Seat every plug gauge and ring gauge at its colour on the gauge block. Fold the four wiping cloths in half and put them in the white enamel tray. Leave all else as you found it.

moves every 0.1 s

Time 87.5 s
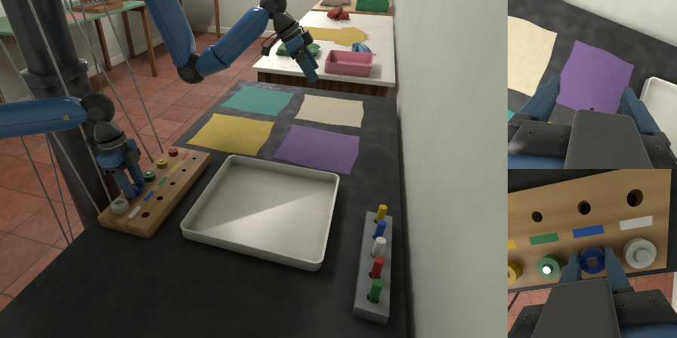C535 R426638421520598494470500405037e338572399 L549587499557582492486500401092e453587515

R499500500500501501511
hold
R500500500500500500500
hold
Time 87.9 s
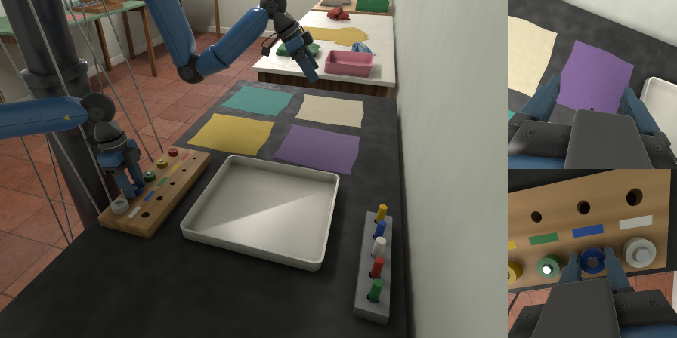C535 R425638421520598494469500405042e339572399 L550587499557582492486500401092e453587515

hold
hold
R500500500
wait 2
R500490500
R503480499
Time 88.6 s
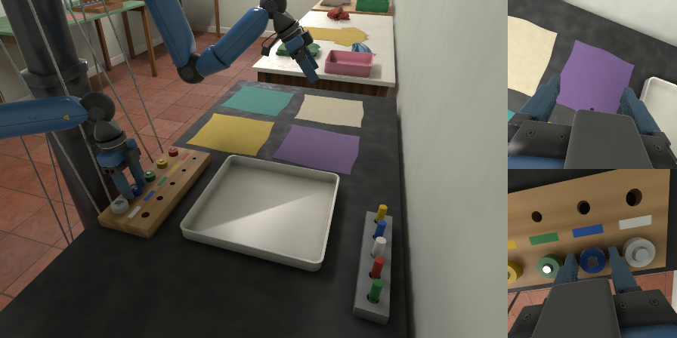C535 R425637421520598494469500405048e338572399 L550587499557582492486500401092e453587515

R514477492499500498500
R527478485498500495500
R536482480498500493500
R540486477498500493500
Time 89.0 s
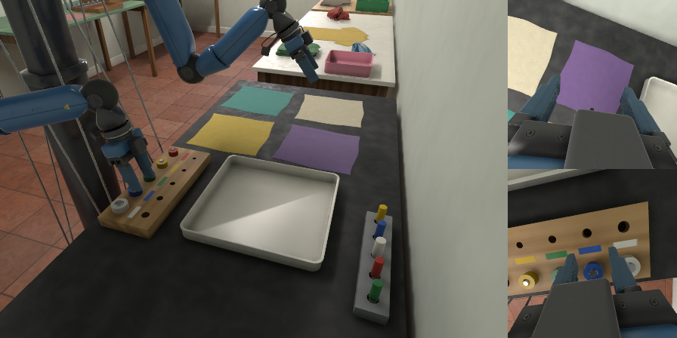C535 R436627415526596492469500405048e341576413 L549587499557582492486500401092e453587515

R542488475497500493500
R542488475497500493500
R541488475497500493500
R541487476497500493500
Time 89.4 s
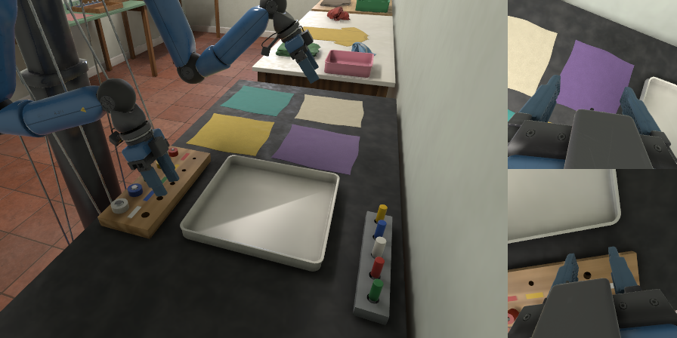C535 R454622404536593488469500405048e356584423 L550587499557582492486500401092e453587515

R541487479498500495500
R542487480499500497497
R542487481499500498500
R542486482500500498496
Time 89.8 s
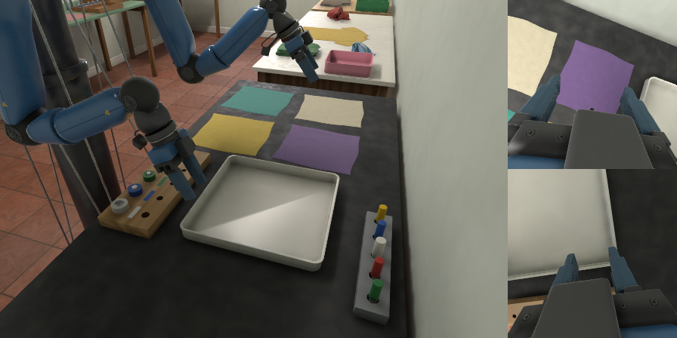C535 R473616395541590487470500405047e376590421 L549587499557582492486500401092e453587515

R542486482
R542486481499500499500
R541486481
R541486482499500499500
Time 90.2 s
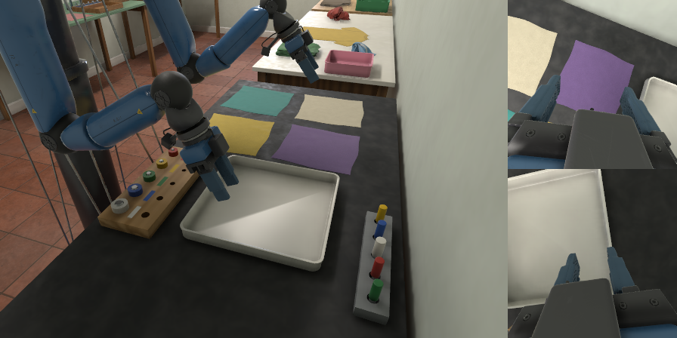C535 R492610387542590486470500405044e398591416 L550587499557582492486500401092e453587515

R542486482500500498500
R542486482500500498496
R541486482
R541486482499500499495
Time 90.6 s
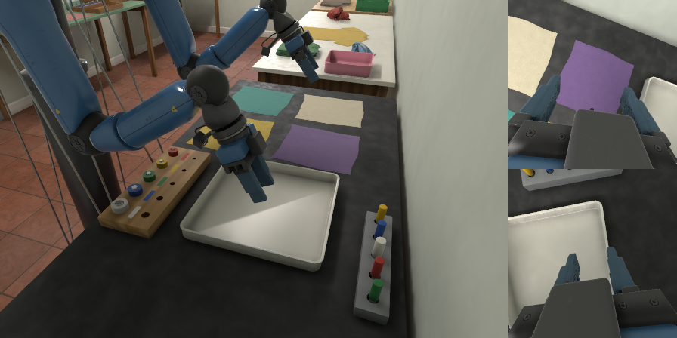C535 R511605379544589486470500405044e417588409 L550587499557582492486500401092e453587515

R542486482499501498500
R542486482
R541486482500500499500
R542486482500500498497
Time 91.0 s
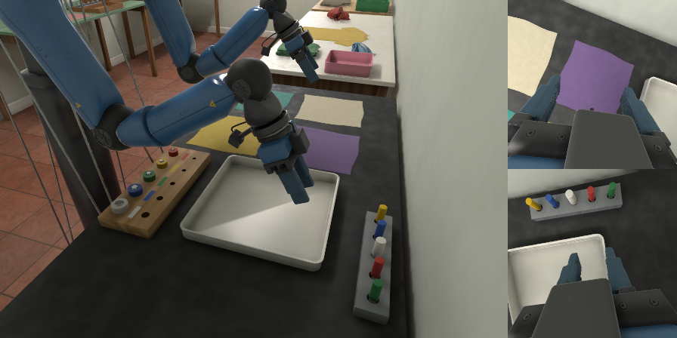C535 R530599371545588486469500405039e434580403 L550587499557582492486500401092e453587515

R541486482499500498500
R541486482
R538487483
R533488485500500498500
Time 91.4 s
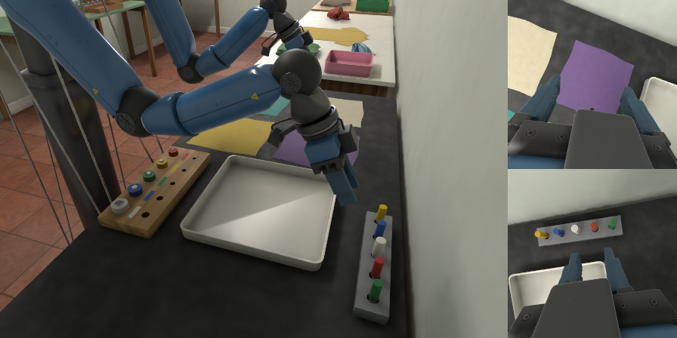C535 R548593363546587485469500405036e450568397 L550587499557582492486500401092e453587515

R525491489
R517494492499500499500
R509497496
hold
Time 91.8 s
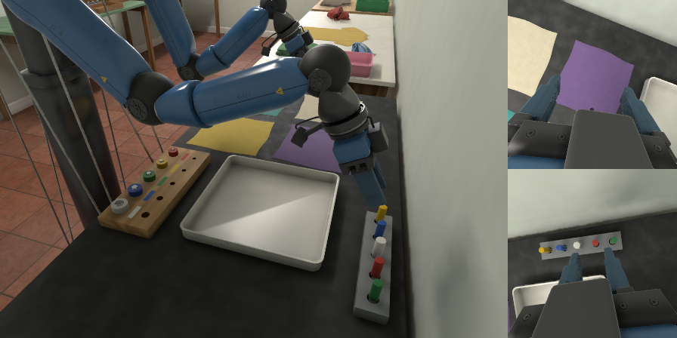C535 R556590359547587485469500405036e456561394 L550587499557582492486500401092e453587515

R500499500
hold
L500500500
R500503500e500504500 L500503500e500503500
R500509500e500509500 L500509500e500509500
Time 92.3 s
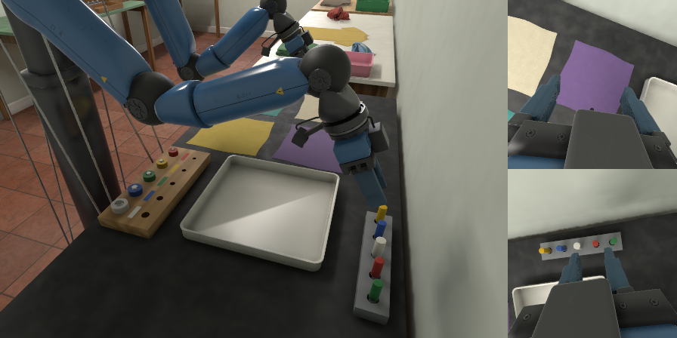C535 R556591359548586484469500405036e456562394 L550587499557582492486500401092e453588515

R499515500e500516500 L500515500e500515500
R500520500e499520500 L500520500e499519500
R500525500e499521500 L500524500e497521501
R500524500e499521500 L500524500e497521501
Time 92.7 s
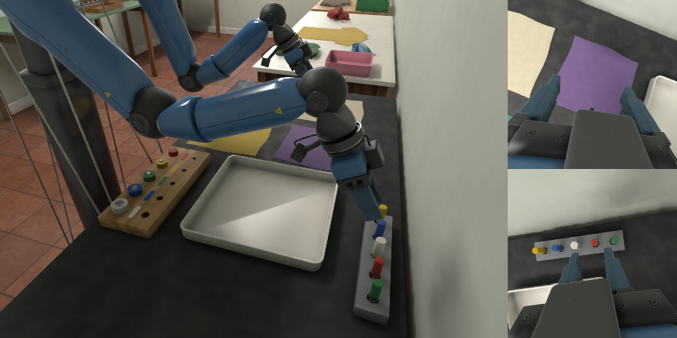C535 R556600359548587484469500405036e456570395 L550596499557582492486500401092e453596515

R500521500e500521500 L499521500e499521500
R500519500e500521500 L499519500e500521500
R499519501e500520500 L500519500e501520500
R499519500e500520500 L500519500e500519500
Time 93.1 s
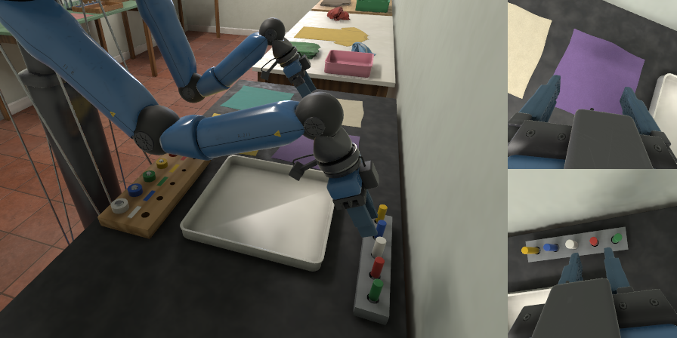C535 R556609359548587484469500405036e456579395 L550606499557582492486500401092e453605515

R500520500e500519500 L500520500e500520500
R500520500e500520500 L500520500e500520500
R500519500e500520500 L500519500e500520500
R500518500e500520500 L499518500e501520500
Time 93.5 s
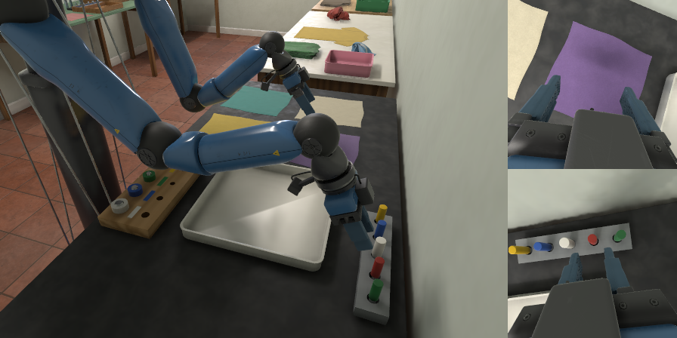C535 R556618359548587484469500405036e456588395 L550615499557582492486500401092e452614515

R500519500e500520500 L499519500e500520500
R500520500e500520500 L500520500e500520500
R500520500e500520500 L500520501e500520500
R500516500e500520500 L500516501e502520500
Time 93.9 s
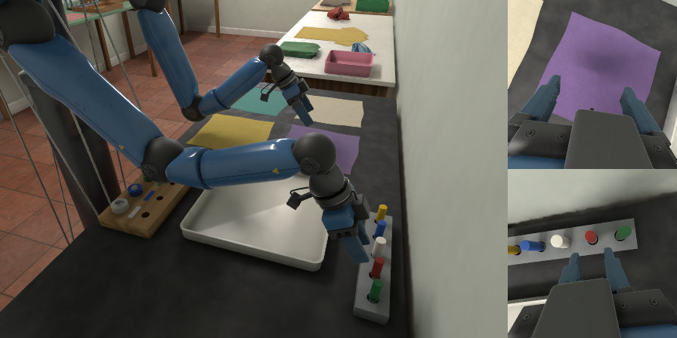C535 R556626359548587484469500405036e456597395 L550623499557582492486500401092e452623515

R499511500e501517499 L500511500e504517499
R499505500e501509499 L500505500e503509499
hold
L499500500
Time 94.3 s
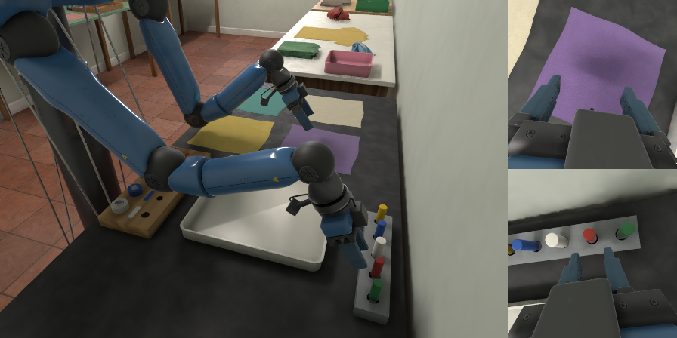C535 R556630359548587484469500405036e456601394 L550626499557582492486500401092e454627515

hold
hold
R503502499
R506503498
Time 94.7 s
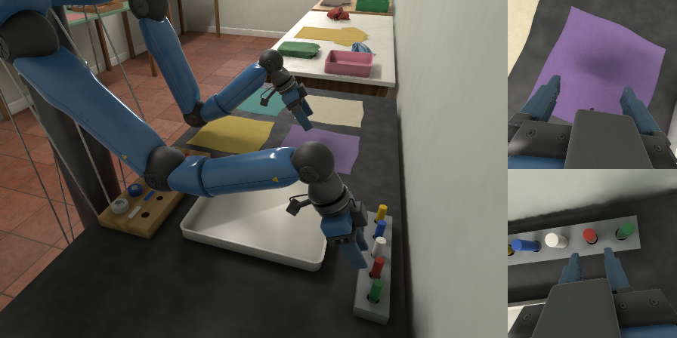C535 R557630359548587484469500405036e456601394 L549627499557582492486500401092e453627515

R508504498
R510506497
R511506496
R511506496
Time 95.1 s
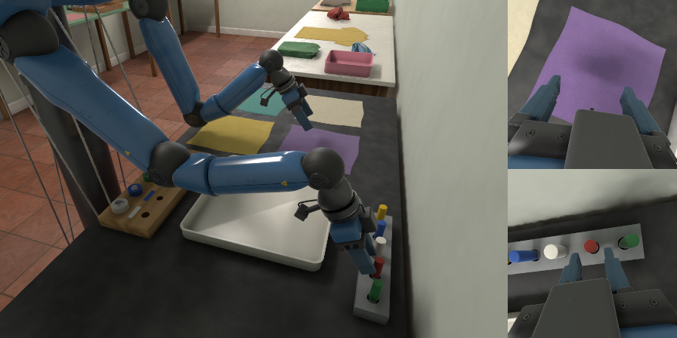C535 R561633358547587484469500405036e459597393 L549627499557582492486500401092e453627515

R511506496
R511505496
R508503497
R505503499
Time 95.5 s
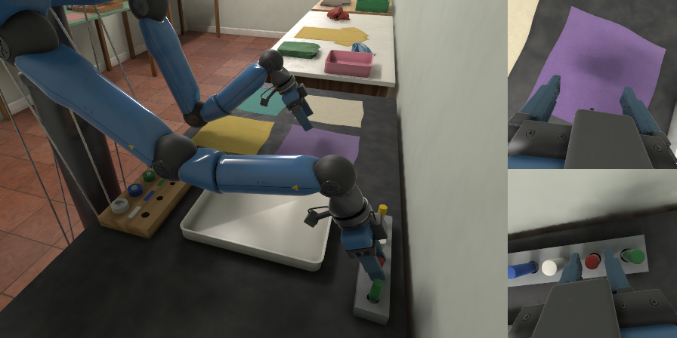C535 R566635356547587484469500405036e463592392 L550627499557582492486500401092e453627515

R502501499
R500500500
hold
hold
R500500500501500500493
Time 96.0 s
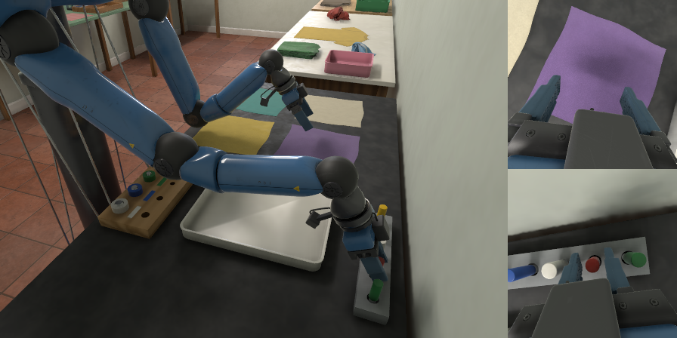C535 R566636356548587484469500405036e463591392 L549627499557582492486500401092e453627515

hold
R499499500500500500500
hold
R500500500500500500493
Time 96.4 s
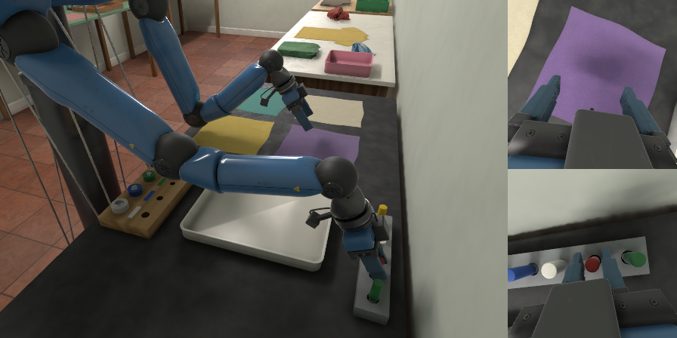C535 R566635356548587485469500405029e463591392 L549627499557582492486500401092e453627515

hold
R500500500500500500493
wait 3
R500499500500500500493
R500499500500500500504
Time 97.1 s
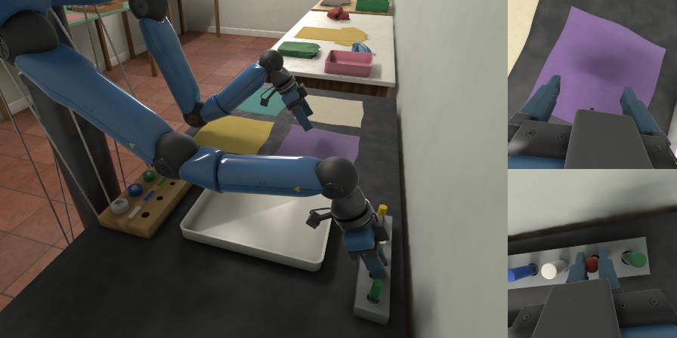C535 R566636356548587485469500405020e463591392 L550627499557582492486500401092e453627515

hold
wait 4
R499498500 L500498500
R499494500e500495500 L500494500e500494500
R500488500e500487500 L500487500e499487500
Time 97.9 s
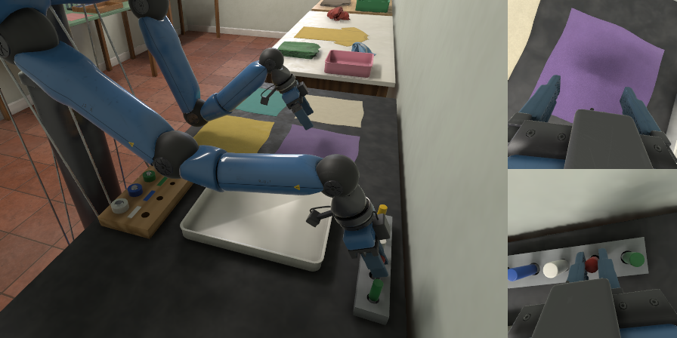C535 R566634356548587485469500405020e463590392 L550625499557582492486500401092e454626515

R500481500e500481500 L499482500e499481500
R499476501e500480500 L499477500e501479500
R499472500e500479500 L499473500e504478499
R500476500e500479500 L500475500e503479500
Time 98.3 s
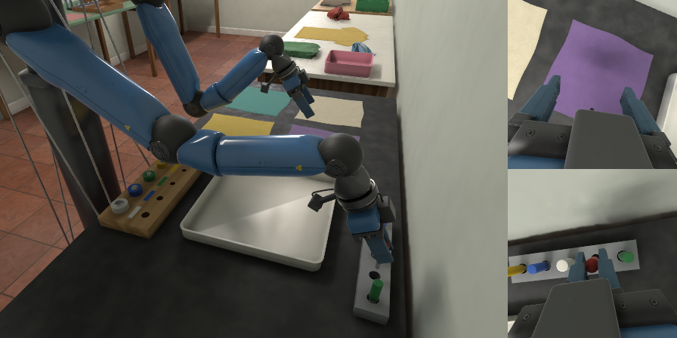C535 R566623356548587485469500405020e463581392 L549614499557582492486500401092e454617515

R500480500e500480500 L500479500e500480500
R500480500e500480500 L500480501e500480500
R500479500e500480500 L500480501e500480500
R500480500e500480500 L500481500e499480500
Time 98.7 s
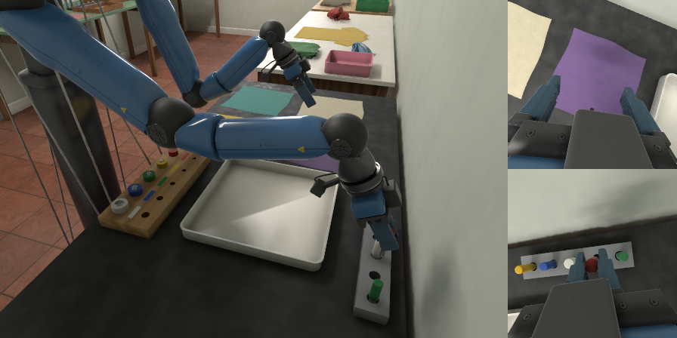C535 R566614356548587485469500405020e463572392 L550605499557582492486500401092e455608515

R499481500e500480500 L499481500e499480500
R500480500e500480500 L499481500e499480500
R500479500e500480500 L500479500e500480500
R500479500e500480500 L500479500e500480500
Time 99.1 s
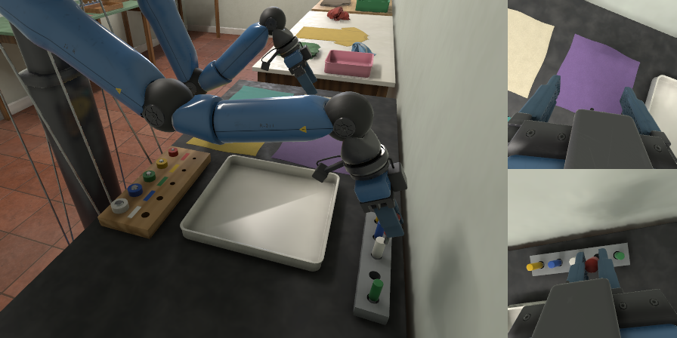C535 R566606356548587485469500405020e464563392 L550598499557582492486500401092e455599515

R499480500e500481500 L500480500e500480500
R499480500e500481500 L499481500e499480500
R500481500e500480500 L499481500e499480500
R500485500e500480500 L500485500e497481501
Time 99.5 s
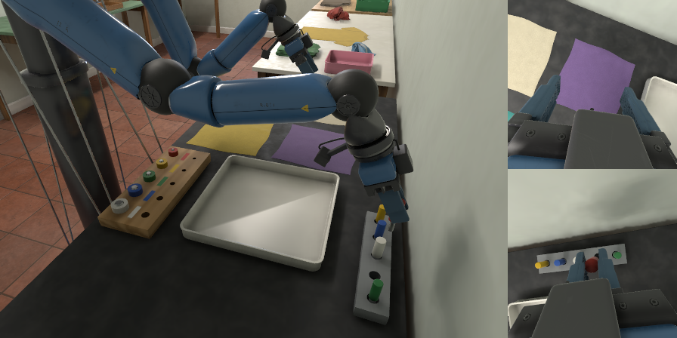C535 R566597356548587485469500405020e463554392 L550588499557582492486500401092e454591515

R500491501e499486501 L500491500e496487501
hold
hold
hold
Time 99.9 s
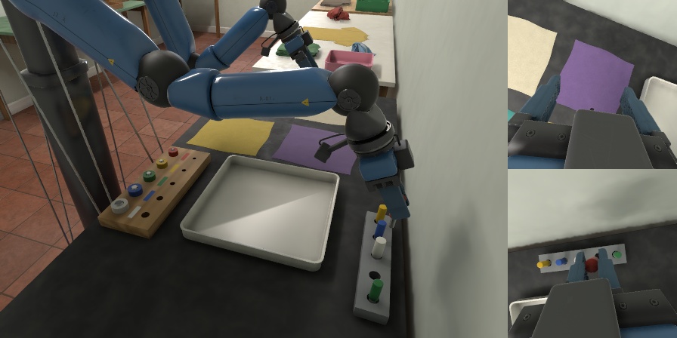C535 R566596356548587485469500405020e463551392 L549587499557582492486500401092e453587515

hold
hold
R492500508500499500500
R483503517500497500500
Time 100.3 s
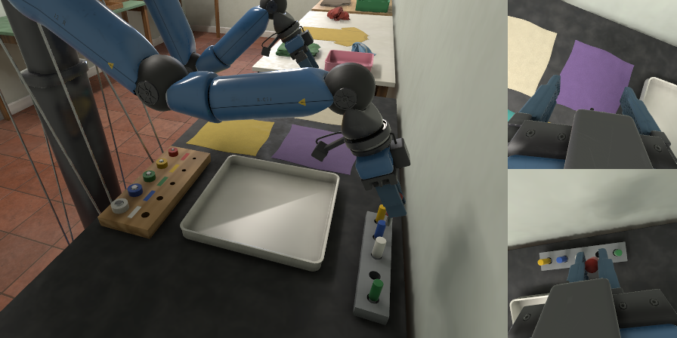C535 R564596358548587486471500404020e462553393 L550587499557582492486500401092e453587515

R475506526500495500500
R470507531500495500500
R467508534500495500500
R467508535500494500500
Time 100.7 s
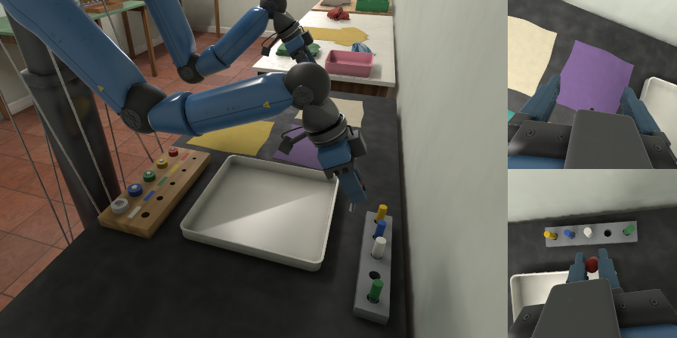C535 R551599372549586489478500402020e450569400 L550587499557582492486500401092e453587515

R468508534500494500500
R467509535500494501500
R467509534500494501500
R467508534500494500500
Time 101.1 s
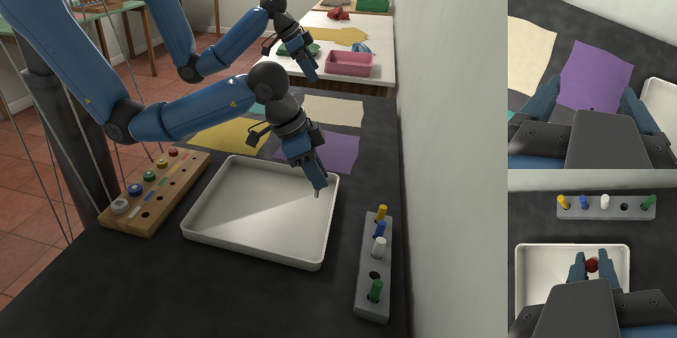C535 R536603387550587493487500401020e436580407 L550587499557582492486500401092e453587515

R467508534501494500500
R467509535501494500500
R468509535500494500500
R468508534500494500500
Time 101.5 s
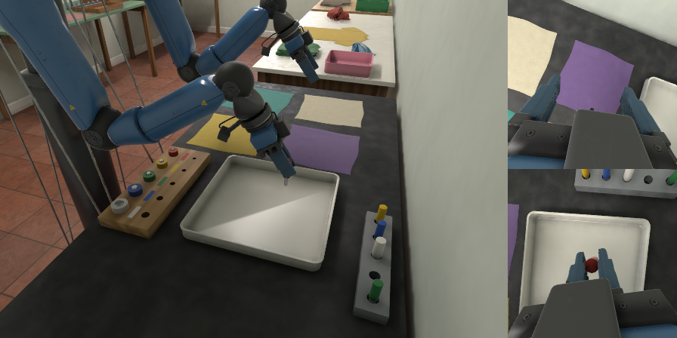C535 R522607402550586498496500400020e421587413 L550587499557582492486500401092e453587515

R467508534500494501500
R467509535500494501500
R468509534500494500500
R468508534501494500500
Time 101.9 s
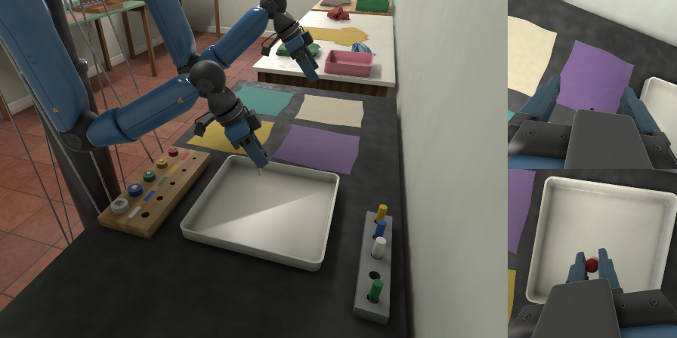C535 R507611417550587502505499400020e406591417 L550587499557582492486500401092e453587515

R467508534501494500500
R467508534500494500500
R467508534500494500500
R467508534500494500500
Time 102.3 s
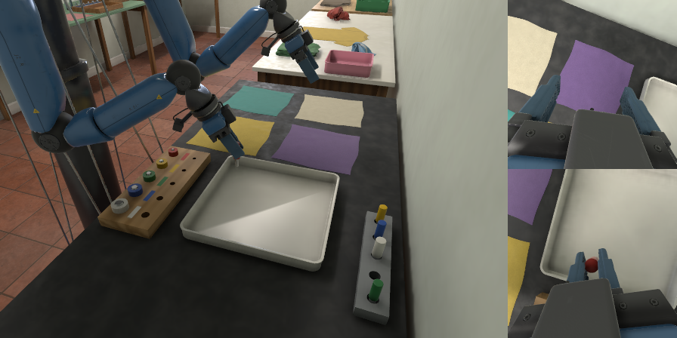C535 R492614432550586506514499401020e391592417 L550587499557582492486500401092e453587515

R467508534501494500500
R468508533501494500500
R468508533500494501500
R467509534500494501500
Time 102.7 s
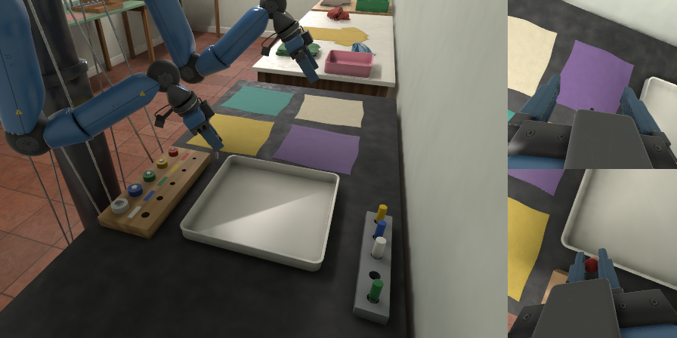C535 R477618447549587510522499403020e379591413 L549587499557582492486500401092e453587515

R466509535501494500500
R467510534501495500500
R471513527501496500500
R476517520
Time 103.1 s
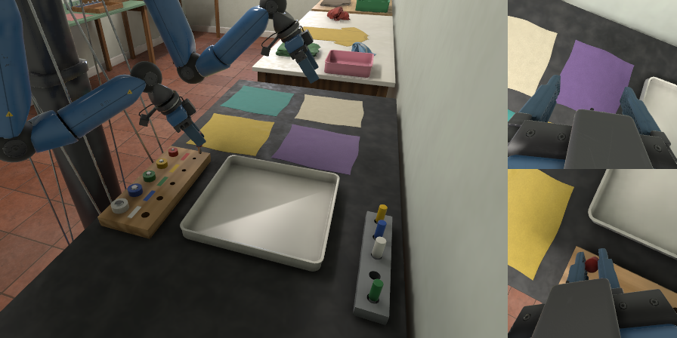C535 R464623460549586514529500404018e374589404 L549587499557582492486500401092e453587515

R483517513500499501500
R488514508500499501504
R494508503
R498502501
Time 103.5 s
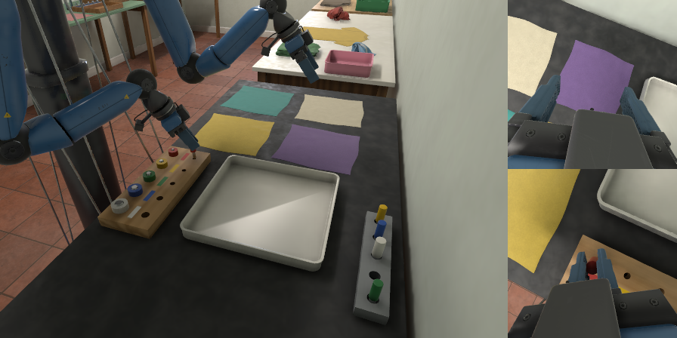C535 R459628463548587515529500404017e374588400 L550587499557582492486500401092e453587515

hold
hold
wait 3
R501500500499500502500
R501500500499500503500
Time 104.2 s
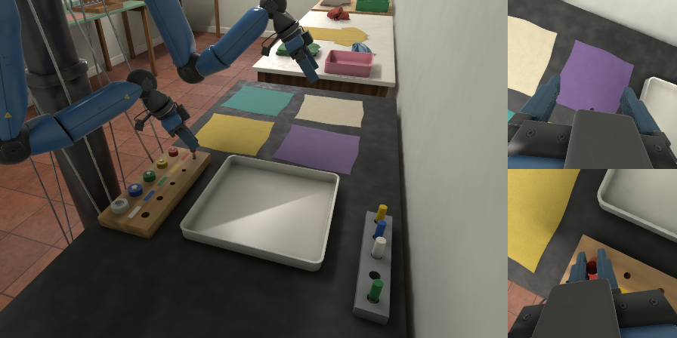C535 R460628463547587514529500404017e374588401 L549587499557582492486500401092e453587515

R501500500499500504500
R501500500499500503500
R500500500499500502500
hold
